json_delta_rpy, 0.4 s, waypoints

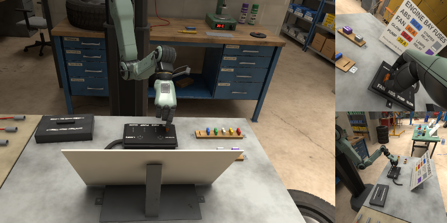R 524 279 86, 1 0 -100, 99 10 1, 14, tips 19 34 148, 20 80 149, 8 54 76, -14 52 67. Camera 1318 279 665, -83 0 -56, -5 100 7

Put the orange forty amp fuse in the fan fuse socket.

{"arm": {"position": {"x": -26.7, "y": -1.6, "z": -4.8}, "rotation": {"roll": -0.1, "pitch": 0.1, "yaw": 0.0}, "grip": 0.21, "thumb": {"thumb_x": 0.0, "thumb_y": -8.0, "thumb_z": 0.0}, "index": {"index_x": -1.0, "index_y": 6.0, "index_z": 0.0}, "middle": {"middle_x": 0.0, "middle_y": -2.5, "middle_z": 11.0}, "ring": {"ring_x": 0.0, "ring_y": -3.7, "ring_z": 9.7}}}
